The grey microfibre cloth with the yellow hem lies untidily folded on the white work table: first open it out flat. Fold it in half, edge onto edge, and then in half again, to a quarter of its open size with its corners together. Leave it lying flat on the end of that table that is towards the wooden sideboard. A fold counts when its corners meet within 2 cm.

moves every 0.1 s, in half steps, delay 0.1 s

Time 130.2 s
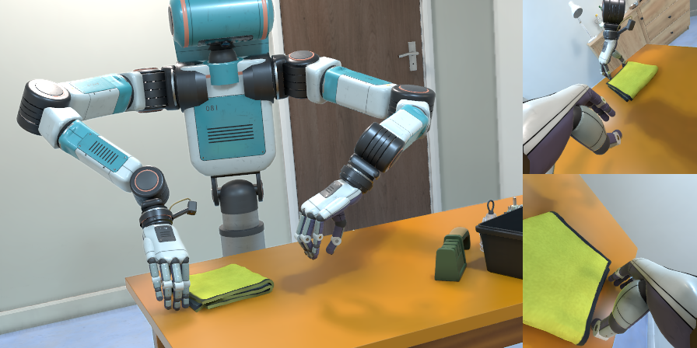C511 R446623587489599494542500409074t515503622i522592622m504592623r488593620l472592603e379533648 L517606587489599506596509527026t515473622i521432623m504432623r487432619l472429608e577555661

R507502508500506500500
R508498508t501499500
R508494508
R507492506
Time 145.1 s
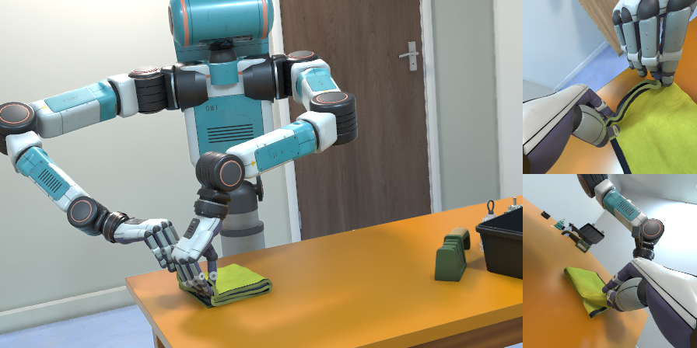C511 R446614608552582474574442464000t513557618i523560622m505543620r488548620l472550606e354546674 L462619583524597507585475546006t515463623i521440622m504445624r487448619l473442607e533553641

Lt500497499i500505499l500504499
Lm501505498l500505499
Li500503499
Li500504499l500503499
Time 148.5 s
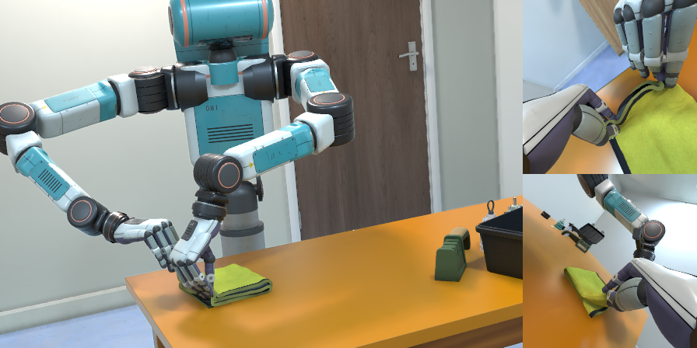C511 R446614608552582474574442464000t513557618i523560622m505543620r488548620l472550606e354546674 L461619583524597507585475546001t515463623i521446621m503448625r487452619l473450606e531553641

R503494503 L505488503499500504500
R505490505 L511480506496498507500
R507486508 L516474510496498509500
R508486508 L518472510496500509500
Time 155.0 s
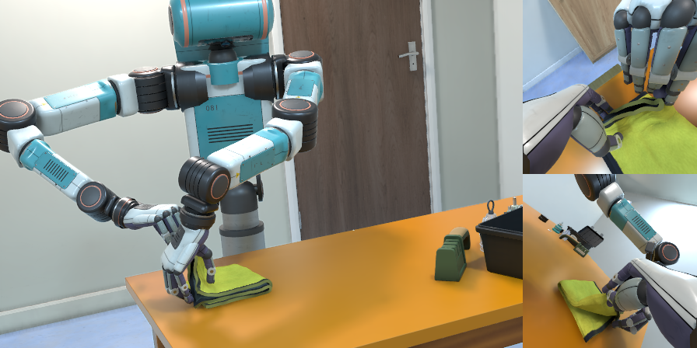C511 R452607609552582474574442464000t513557618i523560622m505543620r488548620l472550606e354544673 L458619588530591530590463524036t515478622i521427623m504427623r487427619l473425608e512555642

L510490492
L510490492
L508492493
L507494495
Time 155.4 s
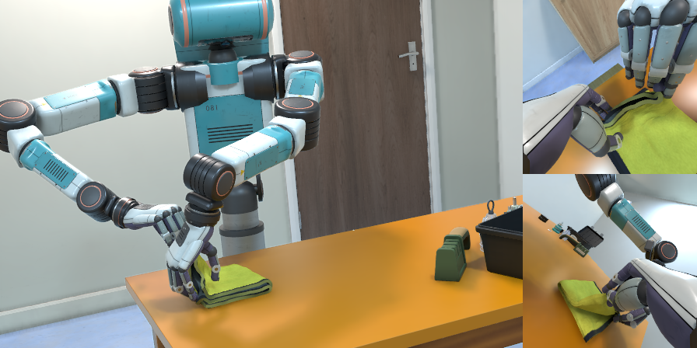C511 R452607609552582474574442464000t513557618i523560622m505543620r488548620l472550606e354544673 L460618586530591530590463524036t515478622i521427623m504427623r487427619l473425608e513554641

hold
hold
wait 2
Lt500498500i500504500m500502500r500502500l500502500
Lt500495500i500506500m500505500r500504500l500505500
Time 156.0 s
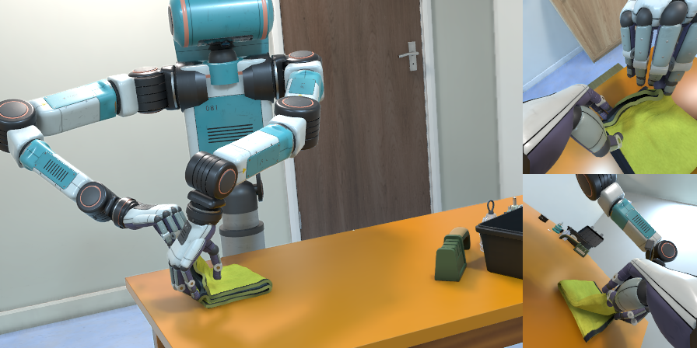C511 R452607609552582474574442464000t513557618i523560622m505543620r488548620l472550606e354544673 L461617586530591530590463524036t515478622i521427623m504427623r487427619l473425608e513553641

L500498500i500506500l500505500
Lt500496500i500506500m500505500r500504500l500506500
Lt500496500i500506499m500505500r500504500l500506500
Li500506499m500505500r500504500l500505500
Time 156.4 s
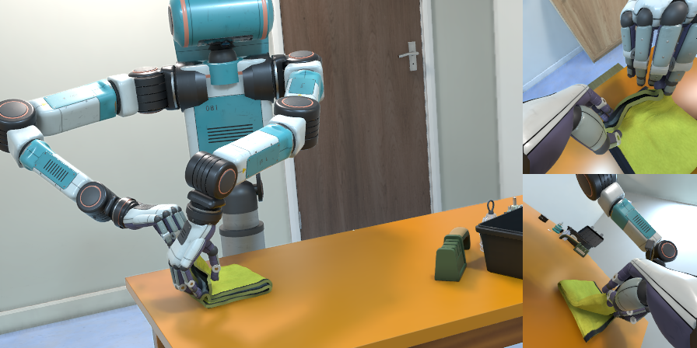C511 R452607609552582474574442464000t513557618i523560622m505543620r488548620l472550606e354544673 L461617586530591530590463524026t515473622i521433623m504432623r487431619l473430608e513553641

Lt500496500i500505499m500505500r500504500l500505500
Lt500496500i500502500m500505500r500504500l500504500
Lt500496500m500505500r500504500l500504500
Lt500496500i500501500m500505500r500504500l500504500
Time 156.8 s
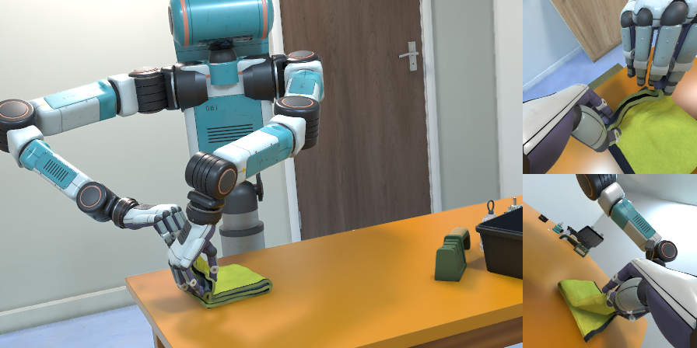C511 R452607609552582474574442464000t513557618i523560622m505543620r488548620l472550606e354544673 L461617586530591530590463524015t515469622i521440622m504438623r487436619l473437608e513553641

Lt500496500i500502499m500505500r500504500l500504500
Lt500496500i500504499m500505500r500504500l500504500
Lt500496500m500505500r500504500l500505499
Lt499495500i500498501m500505500r500504500l500505499
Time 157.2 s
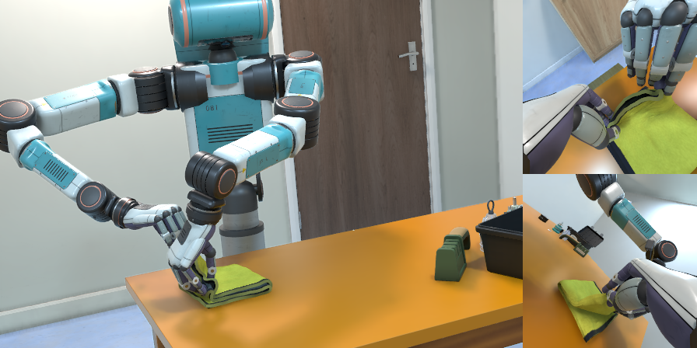C511 R452607609552582474574442464000t513557618i523560622m505543620r488548620l472550606e354544673 L461617586530591530590463524006t516464622i521442622m504444623r487441619l473442608e513553641

Lt499495500i500498501m500506500r500504500
Lt499494499m500507499r500504500l500501500
Lt500493499i500503499r500504500
Lt500493499i500505499r500504500
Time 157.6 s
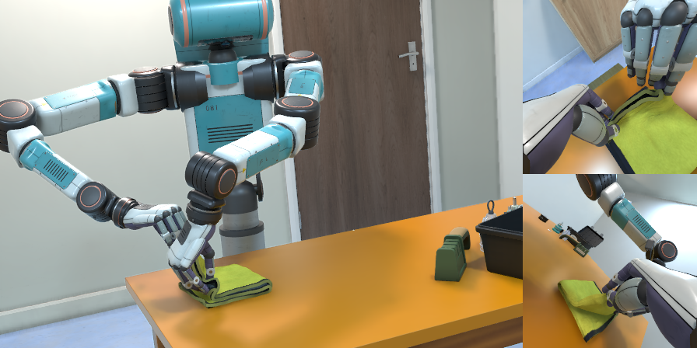C511 R452607609552582474574442464000t513557618i523560622m505543620r488548620l472550606e354544673 L461617586530591530590463524004t515462623i521440622m503447625r487446619l473446607e513553641

Lt500498499i500503499m501505498r500504500l500502500
Li500499500r500504500l500504499
Li500501500r500503500
Lt499497499i500504499
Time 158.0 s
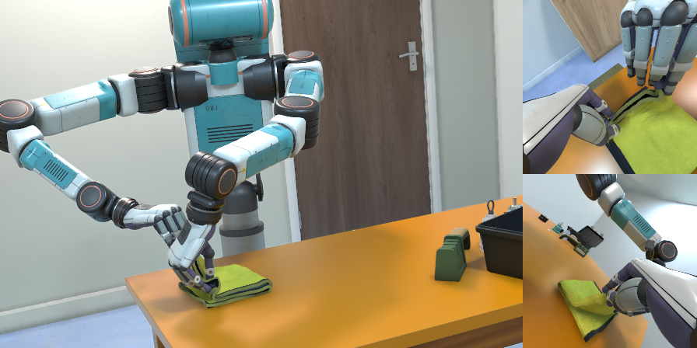C511 R452607609552582474574442464000t513557618i523560622m505543620r488548620l472550606e354544673 L461617586530591530590463524003t516463623i521442622m503448625r487451619l473448606e513553641

hold
Li500505499
Li500505499
hold
Li500505498
Lt500492497i499503499m501505498
Lt500485494i499506498m501507497
Lt501478491i498510497m501509496
Lt501478490i499511496
L500500500
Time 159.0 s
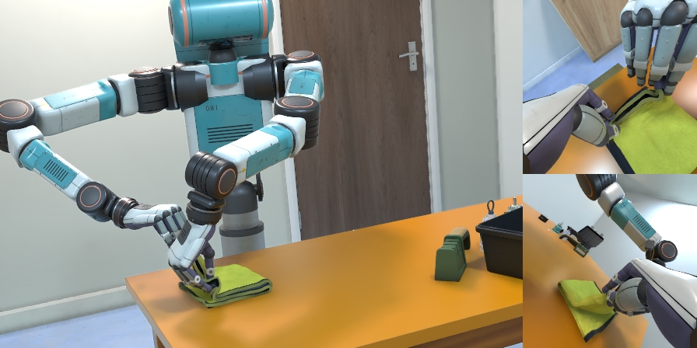C511 R452607609552582474574442464000t513557618i523560622m505543620r488548620l472550606e354544673 L461617586530591530590463524001t516463623i521446621m504448625r487452619l473450606e513553641

hold
L500500500
L500500498
hold
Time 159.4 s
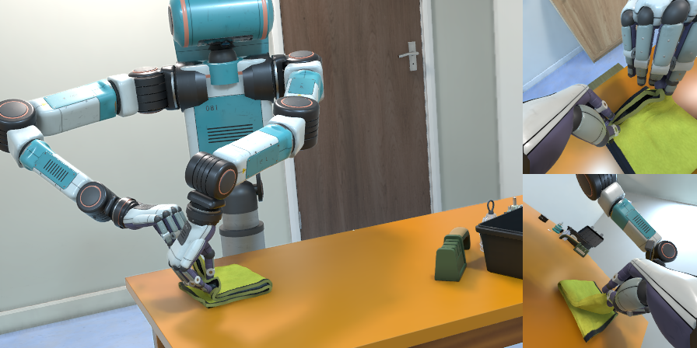C511 R452607609552582474574442464000t513557618i523560622m505543620r488548620l472550606e354544673 L461617585530591530590463524000t516463623i522447621m504449625r487452619l473450606e512553641

L498498500
L498498498
hold
hold
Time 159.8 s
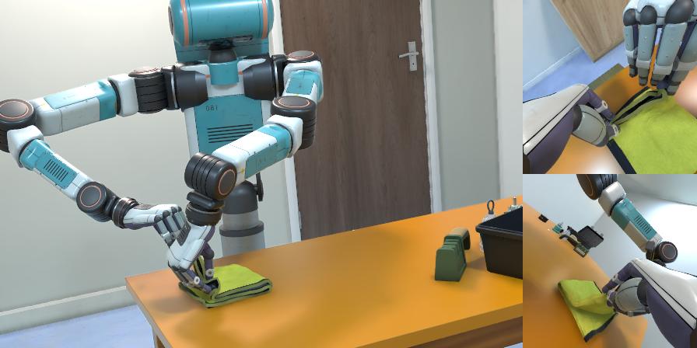C511 R452607609552582474574442464000t513557618i523560622m505543620r488548620l472550606e354544673 L461617585530591530590463524000t516463623i522447621m504449625r487452619l473450606e511553641

hold
hold
L500500500
hold
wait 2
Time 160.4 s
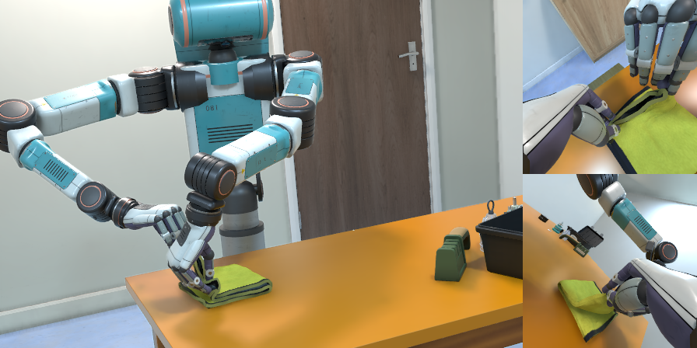C511 R452607609552582474574442464000t513557618i523560622m505543620r488548620l472550606e354544673 L461617585530591530590463524000t516463623i522447621m504449625r487452619l473450606e510553641

R500498502 L504494501496498501500
R501498504 L509488504493496505500e559496493
R503496507 L517480506488494510500e587494495
R501496506 L521472509485490513500e602496502
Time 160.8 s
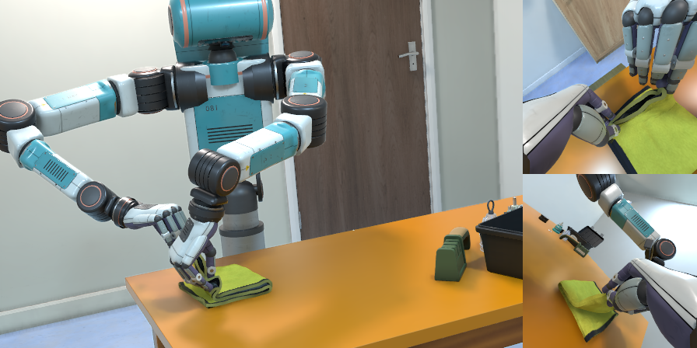C511 R452607610552582474574442464000t513557618i523560622m505543620r488548620l472550606e353544673 L462616585527592527590466527000t516463623i522447621m504449625r487452619l473450606e517553641

R501494506 L525468509482488515500e601496506
R503496507 L523470509482490515500e590496512
R501496506 L517478508487492512500
L509486506492496508500t502478491
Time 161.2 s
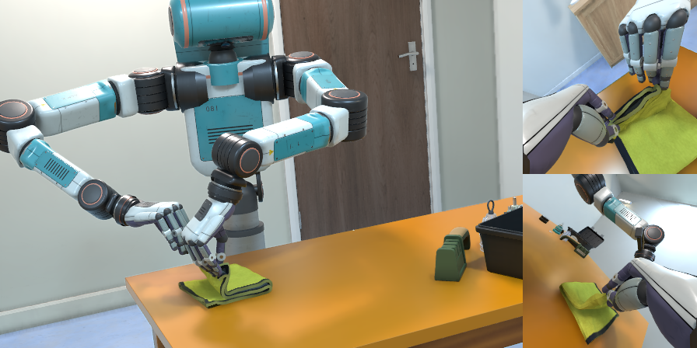C511 R452606611552582474574442464000t513557618i523560622m505543620r488548620l472550606e353544674 L466610586516598515590479538000t516462623i522447621m504448625r487452619l473450606e538552642

L505494503
L502498500
hold
L500498500500498500500m501510495
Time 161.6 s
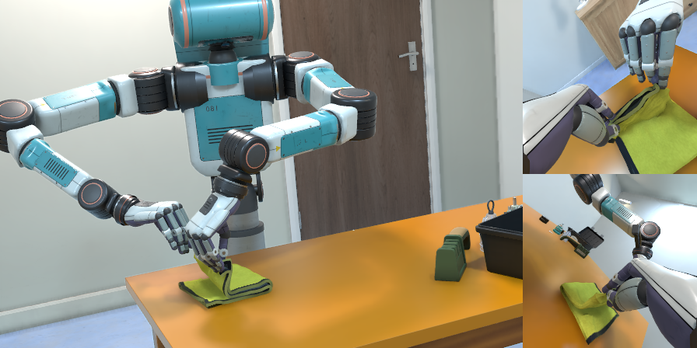C511 R452606611552582474574442464000t513557618i523560622m505543620r488548620l472550606e353544675 L467608587513598513590483539000t516462623i522447621m504448625r487452619l473450606e543552643

hold
R502498502
hold
hold
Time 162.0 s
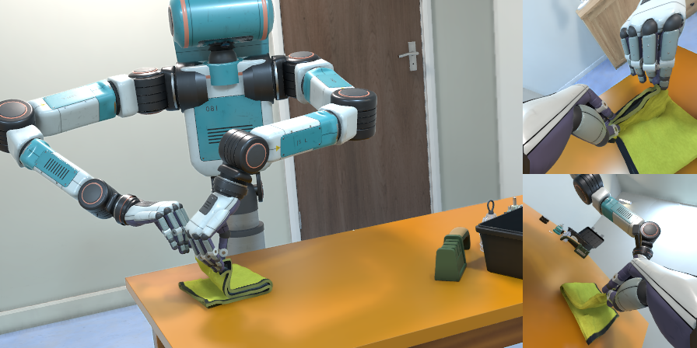C511 R452606611552582474574442464000t513557618i523560622m505543620r488548620l472550606e353544674 L467608587513598513590483540000t516462623i522447621m505448625r487452619l473450606e543552643

hold
L502500500
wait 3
R505492505 L507490506
R512484511 L514482511
R520472519 L525470518
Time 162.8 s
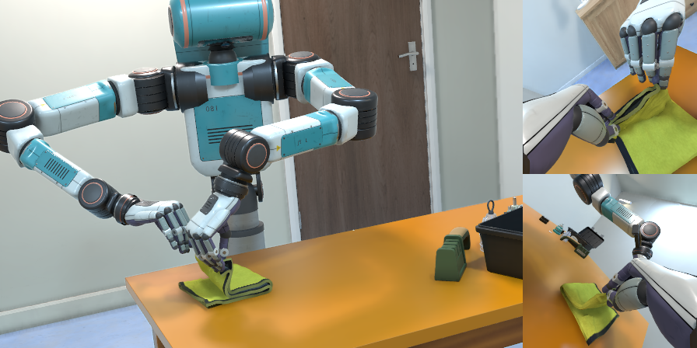C511 R453606612552582474573442464000t513557618i523560622m505543620r488548620l472550606e352544675 L468608587513598514590483540000t516462623i522447621m505448625r487452619l473450606e544552643

R529462525 L532460523
R535456528 L537452529
R536456531 L540450531
R536454531 L540450531
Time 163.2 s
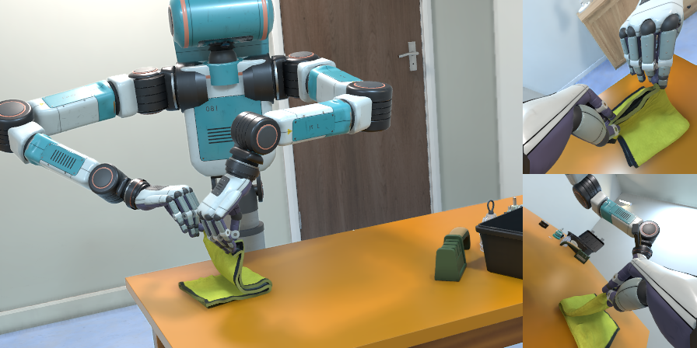C511 R459598616551582474574443464000t513557618i523560622m505543620r488548620l472550606e352544676 L474600592513598513590483540000t516462623i522447621m505448625r487452619l473450606e553548645

R536456531 L540452531e545472518
R536462531 L541456529
R536468531 L541466529
R531480525 L534478524
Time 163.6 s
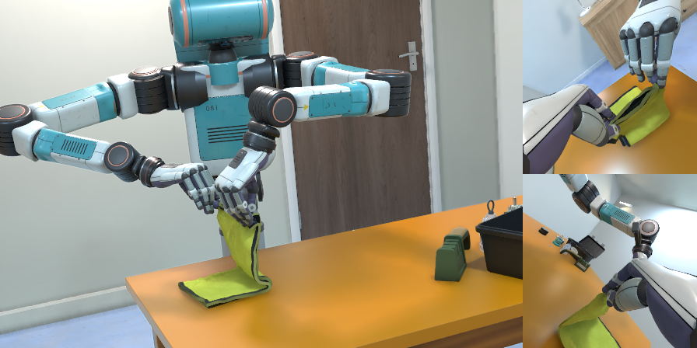C511 R467589623551582474574443464000t513557618i523560622m505543620r488548620l472550606e352547676 L483590599513598513590483540000t516462623i522447621m505448625r487452619l473450606e564543650

R521490517 L523486515
R510496508 L511494506
hold
hold
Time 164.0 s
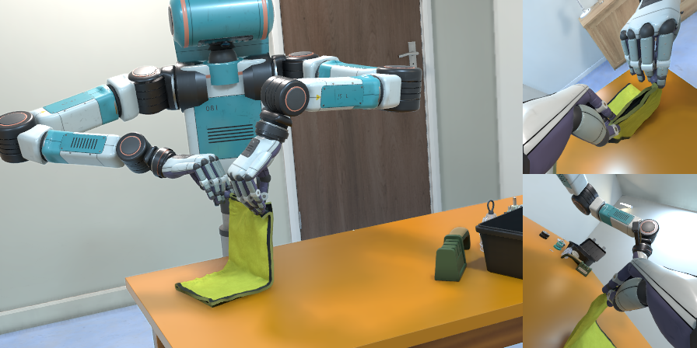C511 R472586627551582474574443464000t513557618i523560622m505543620r488548620l472550606e353551675 L488587603513598513590483540000t516462623i522447621m505448625r487452619l473450606e569542653

hold
hold
hold
hold
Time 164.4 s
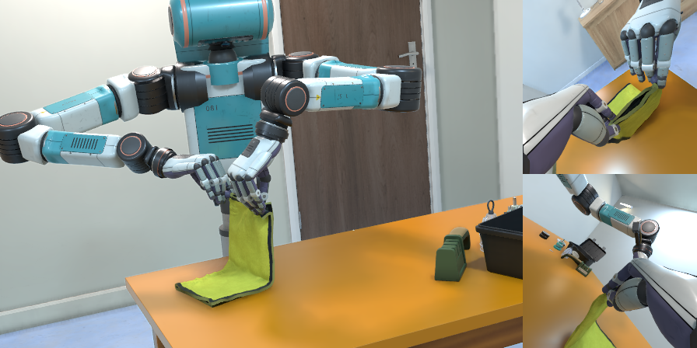C511 R472586627552582474573442464000t513557618i523560622m505543620r488548620l472550606e353551675 L488587603513598513590483540000t516462623i522447621m505448625r487452619l473450606e569542653

hold
hold
hold
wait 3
R494502499 L497504497
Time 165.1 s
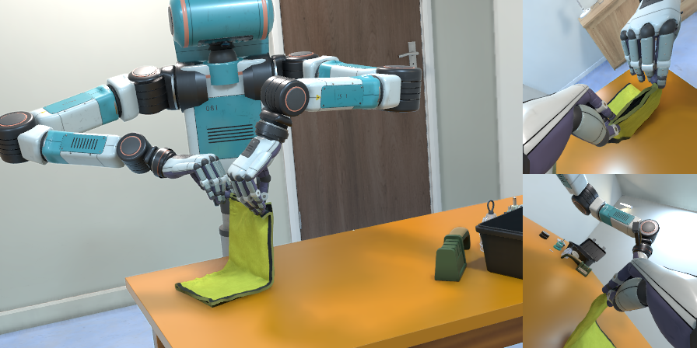C511 R472586627552582474573442464000t513557618i523560622m505543620r488548620l472550606e353551675 L488587602513598513590483540000t516462623i522447621m505448625r487452619l473450606e569542653

R487508495 L492510492
R478516489 L483520484
R470522485 L478526479
R467528482 L474532478
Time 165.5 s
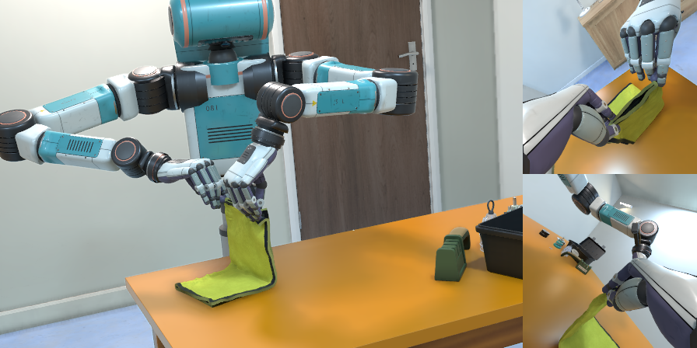C511 R468589625552582474573442464000t513557618i523560622m505543620r488548620l472550606e352550676 L486590600513598514590482540000t516462623i522447621m505448625r487452619l473450606e567543651

R467532482 L472534477
R467536482 L472536477
R467536482 L472536477
R467536484 L472536477
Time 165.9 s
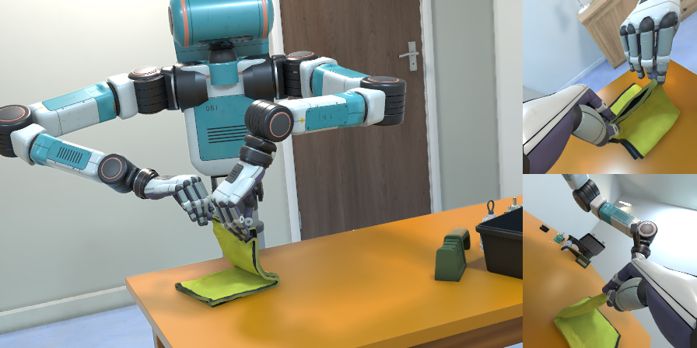C511 R461596620552582474573442464000t513557618i523560622m505543620r488548620l472550606e351547678 L479598596513598514590482540000t516462623i522447621m505448625r487452619l473450606e559547648

R467536484 L472536477e466514488
R469536485 L474536480e466510488
R472532486 L476532480
R480524487 L480524487
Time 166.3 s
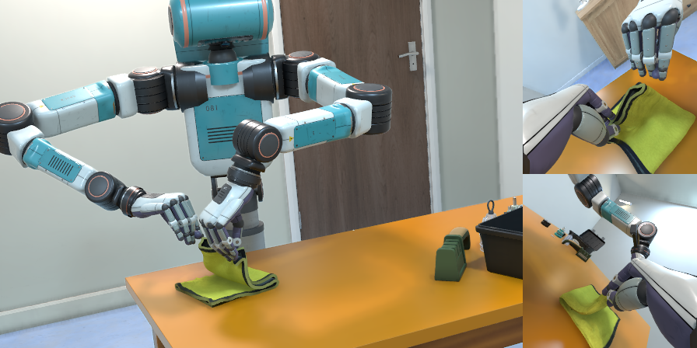C511 R454604616552582474573442464000t514557618i522555621m505543621r488548620l472550606e351546678 L473606591513598514590482540000t516462623i522447621m505448625r487452619l473450606e552550645

R487516493 L487514493
R495506497t501487504i499503500m499507502r500503500l500502500 L494506499
Rm499508502r500504500l500504501
hold
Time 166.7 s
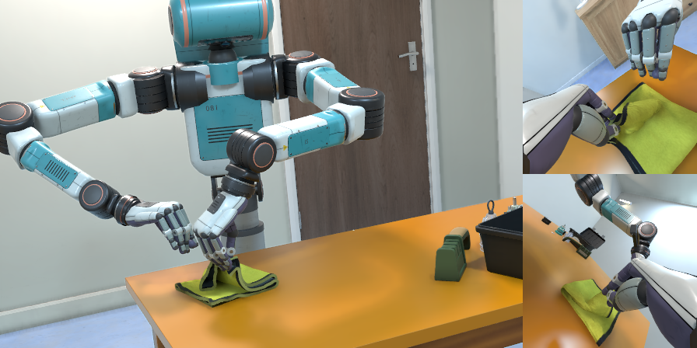C511 R452607615552582474573442464000t514555618i522558622m505543620r488549620l472551606e351546677 L471609589513598513590483540000t516462623i522447621m505448625r487452619l473450606e547552644

Rt506523483i498478492m500498498 L500498500
Rt504516489i498483494m499500500
Rt504511492i500487496m499502502r500502500l500502500 L502496502
Rt503493499i502498500m498511504r499510501l499508501 L505492505
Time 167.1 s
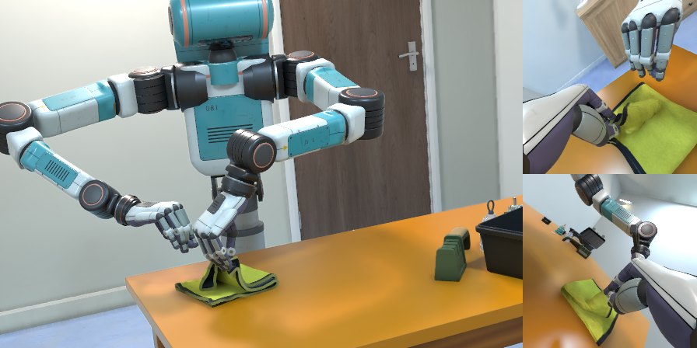C511 R452607615552582474574442464000t513556617i520558622m504543619r488552620l472554607e351546677 L471609589513598513590483540000t516462623i522447621m505448625r487452619l473450606e547552644

R500498502t501471504i501512502m497525505r499515501l499517501 L511484506
R498496502t500467504i501518502m497531505r500518500l500520500 L516476512
R498496502t498465505i501516501m496526506r501512499l501514500 L521468517
R498496502t499481502i500511501m500513501r501507499l501508499 L523466517
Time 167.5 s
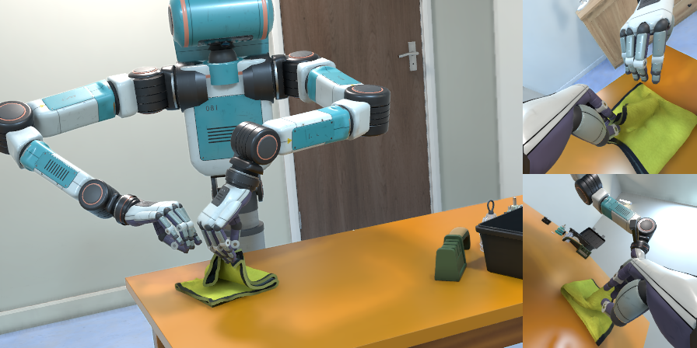C511 R452607615552582474574442464023t514531620i523570624m501567624r487568621l472571608e351545677 L473605591513598513590483540000t516462623i522447621m505448625r487452619l473450606e551551645

R498496502t500492501i499504500m501505500r500504499l501504499 L525466518
R498496502r500504500 L525466518
R498496502r500503500 L523464515
R498496502m501501499 L523466517
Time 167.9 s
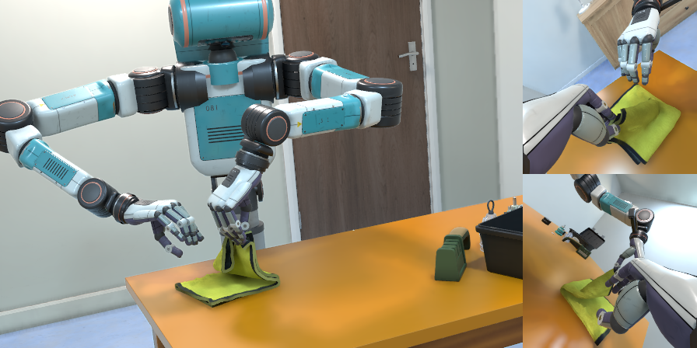C511 R451606615552582474574442464042t514519621i522577624m502575624r487574620l473577607e351545677 L478599595513598513590483540000t516462623i522447621m505448625r487452619l473450606e558548647

R498496502t501501500i500499499 L525468518
R498496502 L523468517
Rt501501501i499499499m501500500 L519470514e521480509
R498498502 L514480509
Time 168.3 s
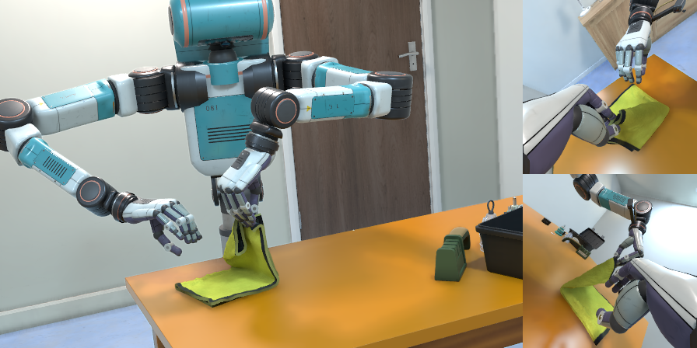C511 R451606615552582474574442464041t515519621i522576623m503575623r487576620l473577607e350544678 L484590599513598513590483540000t516462623i522447621m505448625r487452619l473450606e563545650

L507490506
Rm501500500 L503494503
hold
R500498500
